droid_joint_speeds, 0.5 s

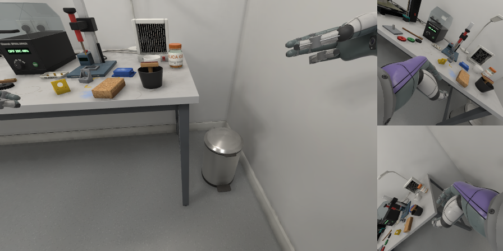R joints 84 54 11 119 -101 85 -85, 555 -254 175, 35 88 -31, 87 -43 -25, 43, tips 15 16 124, 24 74 126, 6 75 125, -10 40 66. L joints 53 71 17 119 73 -61 88, 583 324 81, 48 -72 -49, -79 -60 10, 22, tips 16 -21 125, 16 -72 126, 6 -44 71, -10 -40 64. Torso joints 149. Camera 252 -9 234, 79 -9 -60, -12 -99 0

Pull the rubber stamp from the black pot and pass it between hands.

[0.14, -0.21, -0.26, -0.05, -0.20, -0.10, 0.42, 0.59, 0.000, 0.006, 0.001, 0.000, 0.002, -0.002, 0.000, -0.002, -0.001, -0.002, 0.000, -0.002, 1.29, -0.46, -1.21, -0.24, -0.68, -0.33, 0.51, 0.40, -0.001, 0.028, 0.001, -0.001, -0.027, 0.001, 0.000, 0.000, 0.000, 0.000, 0.000, 0.000, 0.001]
